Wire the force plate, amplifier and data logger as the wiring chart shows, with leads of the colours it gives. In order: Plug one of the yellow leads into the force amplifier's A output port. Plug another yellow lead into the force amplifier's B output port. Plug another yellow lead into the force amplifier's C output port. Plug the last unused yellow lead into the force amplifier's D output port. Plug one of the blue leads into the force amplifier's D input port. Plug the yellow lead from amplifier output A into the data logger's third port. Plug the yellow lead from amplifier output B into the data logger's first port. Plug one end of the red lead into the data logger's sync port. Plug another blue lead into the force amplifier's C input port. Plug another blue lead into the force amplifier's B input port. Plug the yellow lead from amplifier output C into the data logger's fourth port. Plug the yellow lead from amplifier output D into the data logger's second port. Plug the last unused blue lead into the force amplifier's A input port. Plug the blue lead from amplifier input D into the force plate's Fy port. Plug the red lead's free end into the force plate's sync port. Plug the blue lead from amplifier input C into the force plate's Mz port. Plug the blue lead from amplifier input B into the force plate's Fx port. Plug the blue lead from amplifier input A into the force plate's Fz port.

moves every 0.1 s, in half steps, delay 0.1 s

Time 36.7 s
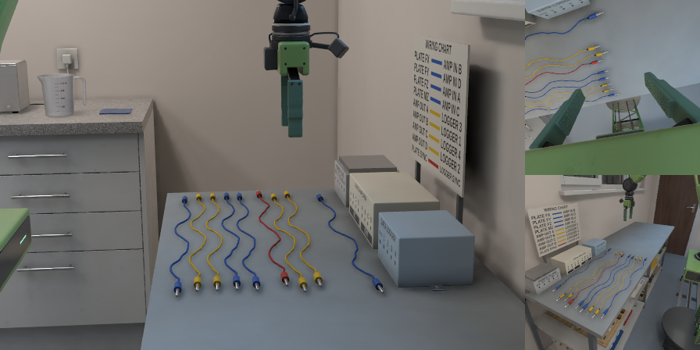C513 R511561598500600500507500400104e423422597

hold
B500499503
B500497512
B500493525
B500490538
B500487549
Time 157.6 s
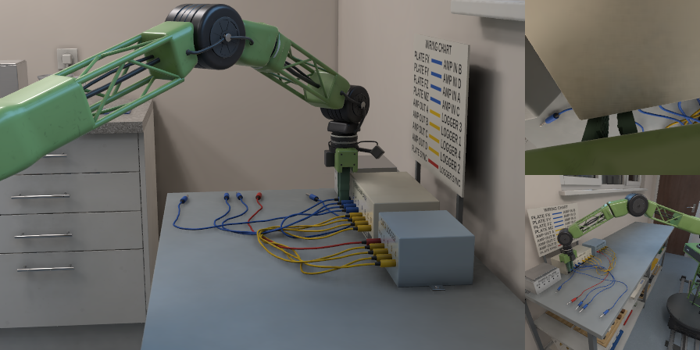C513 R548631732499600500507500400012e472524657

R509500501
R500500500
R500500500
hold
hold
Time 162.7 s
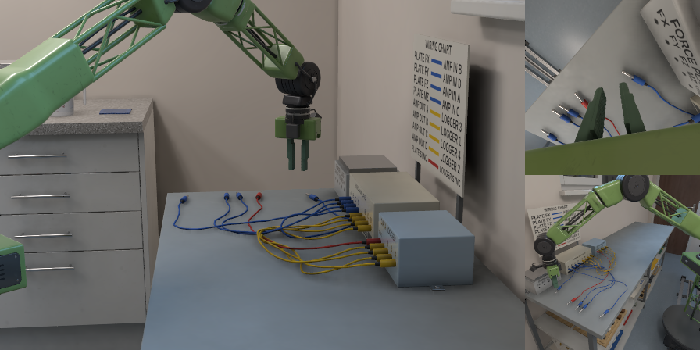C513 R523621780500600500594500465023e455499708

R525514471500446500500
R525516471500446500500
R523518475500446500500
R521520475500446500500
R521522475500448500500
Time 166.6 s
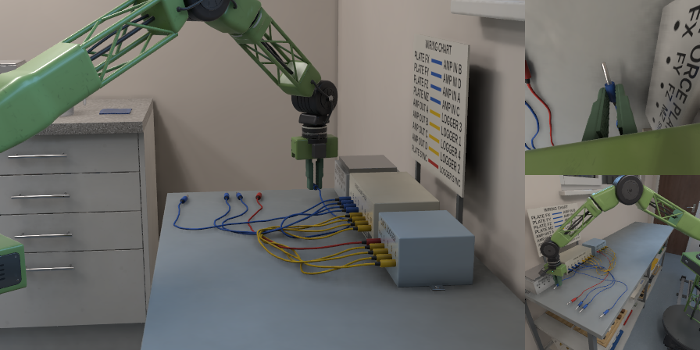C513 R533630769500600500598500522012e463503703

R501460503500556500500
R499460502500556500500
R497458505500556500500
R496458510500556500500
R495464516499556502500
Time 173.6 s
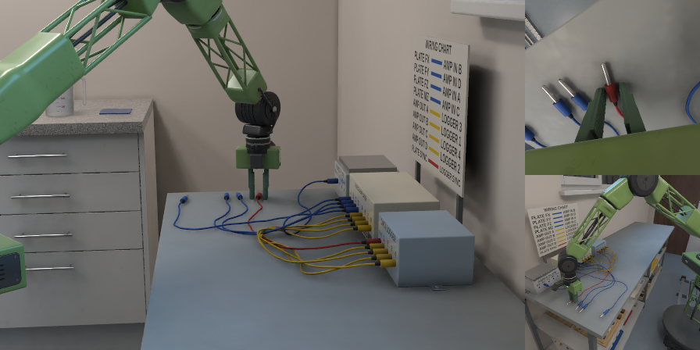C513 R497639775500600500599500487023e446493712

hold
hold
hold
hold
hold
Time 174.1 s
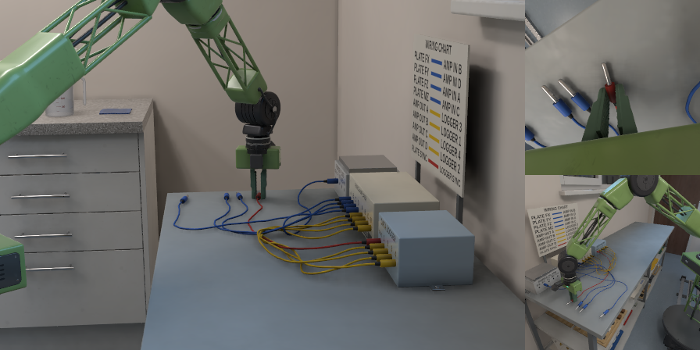C513 R497639775500600500599500487012e446493712

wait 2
R500474500500504500500
R500446500500514500500
R504422498500532500500
R510418495500548500500
R527418484500558500500
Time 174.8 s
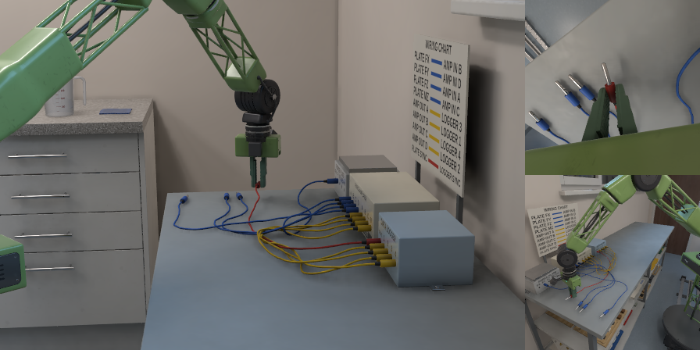C513 R497629775500600500597500476012e444487709

R542426475500560500500
R561452463500560500500
R572474458500558500500
R578492455500558500500
R581506454500558500500
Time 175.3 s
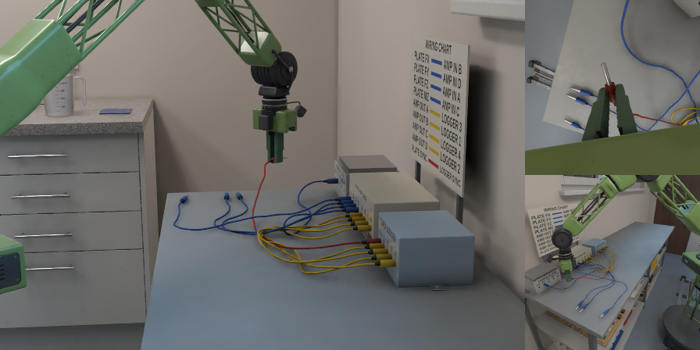C513 R510613767500600500570500429012e447480700

R580520456500558500500
R577534461500558500500
R569550470500558500500
R558562480500556500500
R540564490500538500500
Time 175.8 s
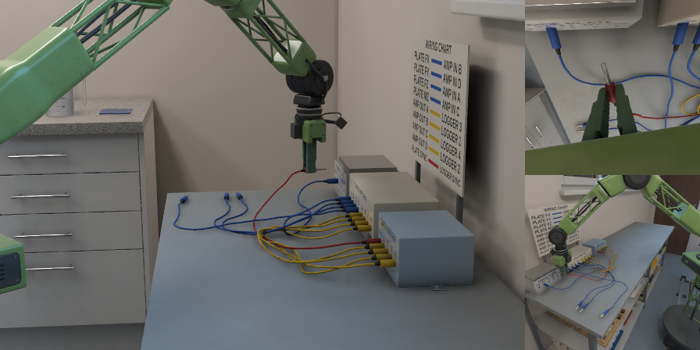C513 R530619757500600500523500403012e461489694

R525554497499516497500
R512530500499504497500
R503512502
hold
hold
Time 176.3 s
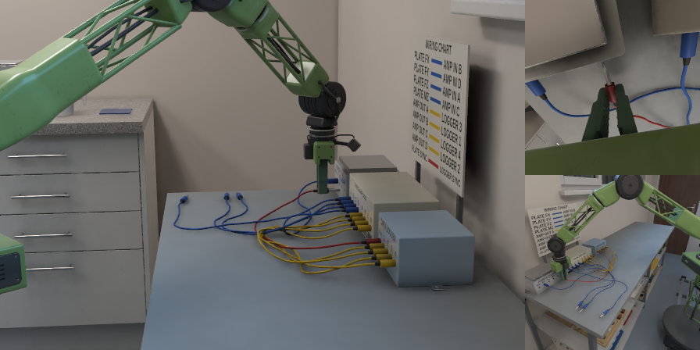C513 R536631756500600500506500400012e467498696

R507500500
R517498499
R529500499
R537500502
R543500504
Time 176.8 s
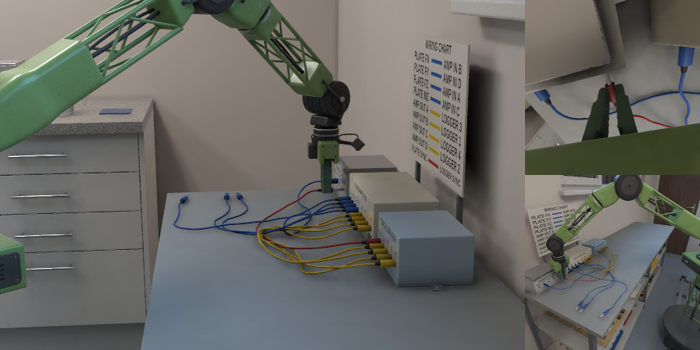C513 R540630756500600500506500400012e468500695

R544500502
R537502502
R527500503
R506500502
R499500502
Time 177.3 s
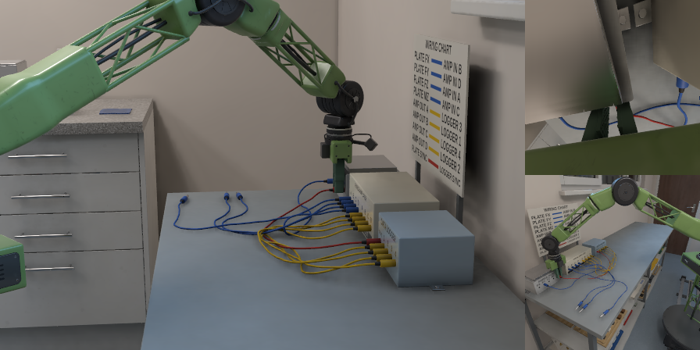C513 R547631756499600499506499400012e472505695

R497500501501500498500
hold
hold
R499500497500502500512
hold
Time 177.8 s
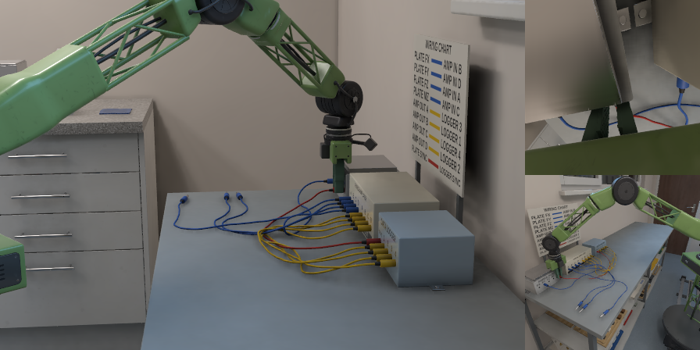C513 R547631756500600500506500400012e472505695

R500500500500500500500
hold
hold
hold
R491478499500496500500
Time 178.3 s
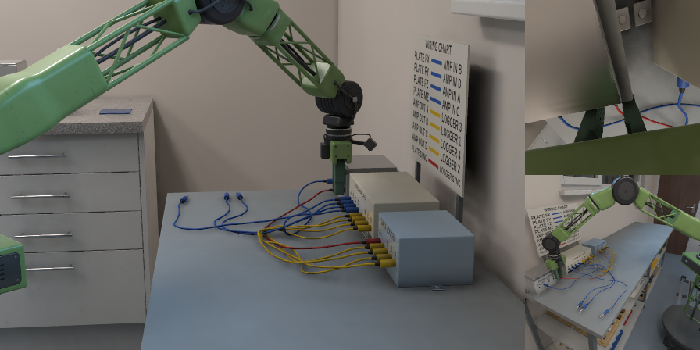C513 R547631756500600500506500400024e472505695

R480458502500488500500
R459448509500470500500
R440462516500452500500
R427476522500444500500
R424484523500442500500
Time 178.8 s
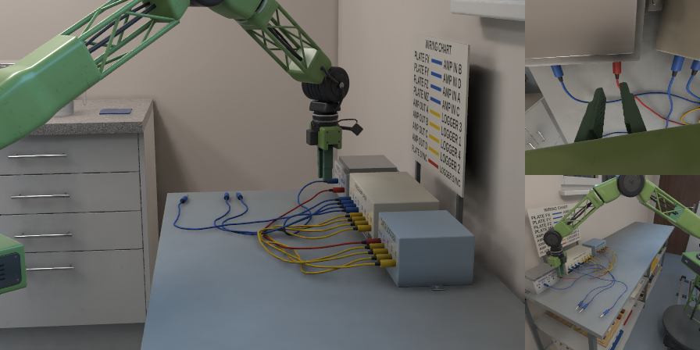C513 R536621759500600500532500405024e465495695

R425494525499442502500
R422498526499442502500
R422500526500442500500
R422500526500444500500
R423500524500444500500
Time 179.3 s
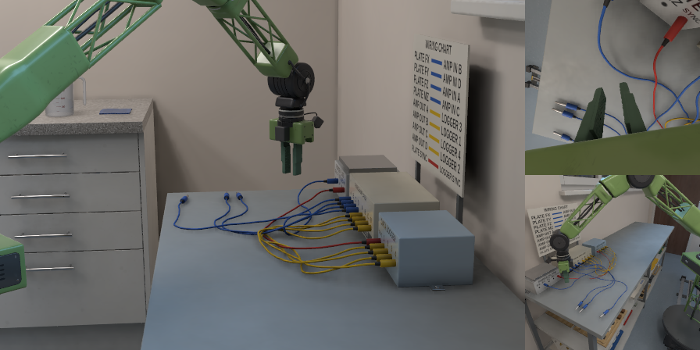C513 R516620765500600500576500435024e453486699

R423502527500442500500
R422502526500442500500
R425510525499444502500
R426520524499444502500
R431528523500444500500
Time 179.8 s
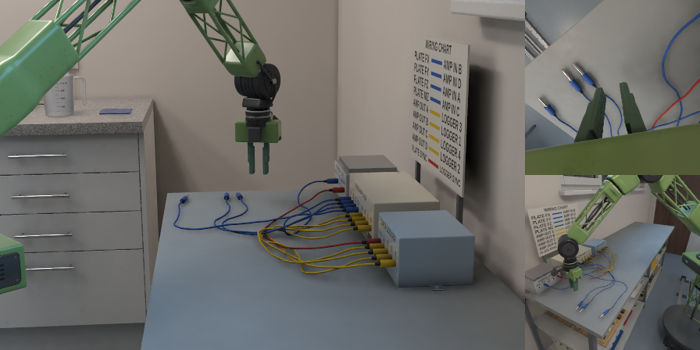C513 R495622772500600500598500483024e442481705

R443534518500450500500
R461534513500460500500
R480522506500478500500
R492508502
hold
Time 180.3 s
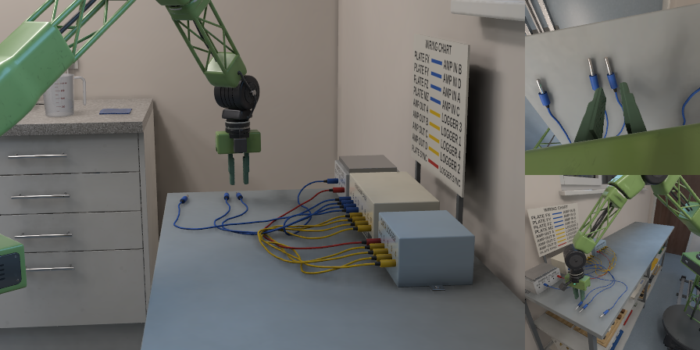C513 R484629775501600500598499517024e436482711

hold
hold
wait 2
R503500499
hold
hold
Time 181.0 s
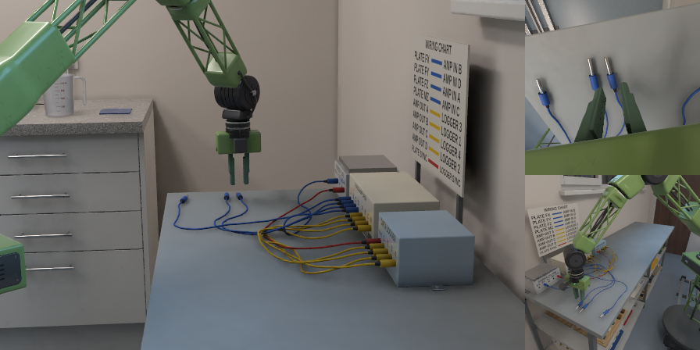C513 R484629775500600500599500517024e436483711

hold
R500516500
R500534500500498500500
R500540500
R498532499
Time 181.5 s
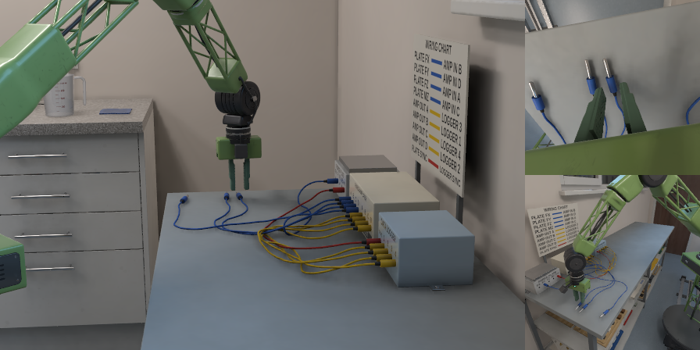C513 R485634775500600500598500518024e437485712

R498526499
R500522500
R500512500
hold
hold
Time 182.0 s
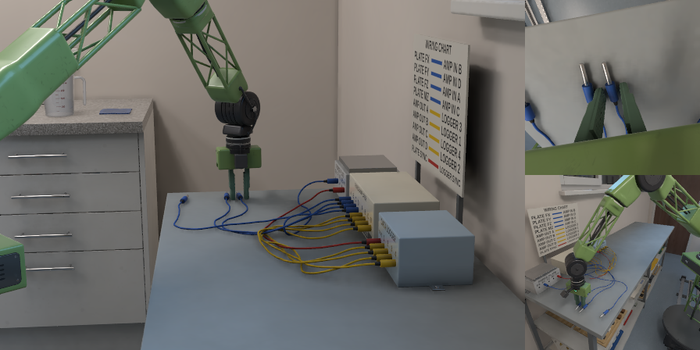C513 R484639775500600500598500518024e439489714

R500498500500500500476
hold
hold
hold
hold
hold
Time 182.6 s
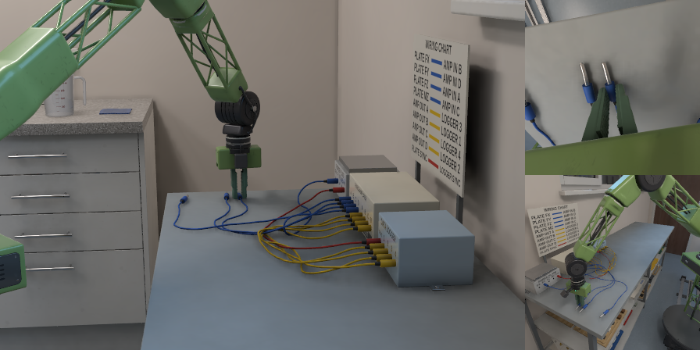C513 R484639775500600500598500518012e439489714

hold
hold
R500474500500506500500
R502446501500516500500
R506422499500534500500
R512418496499552502500
